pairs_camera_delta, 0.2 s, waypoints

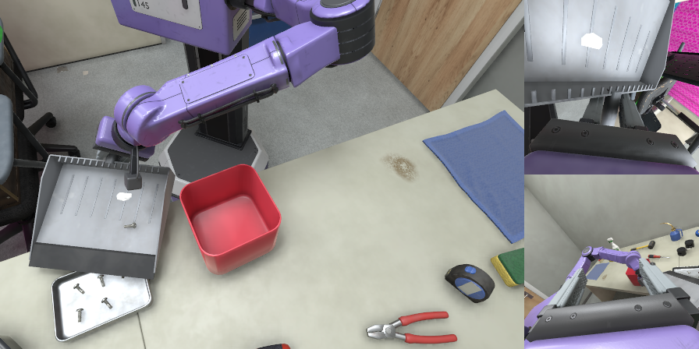R -392 -336 427, 86 49 -18, -51 85 -15, 94. L -312 -39 630, -63 25 73, -77 -23 -59, 30. Camera 648, 5 -54 -84

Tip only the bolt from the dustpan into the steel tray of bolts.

R: position x=+0 y=+0 z=+0 | L: position x=+0 y=+0 z=-1 rotation rx=-0.1 ry=-0.4 rz=+0.1 grip=-30
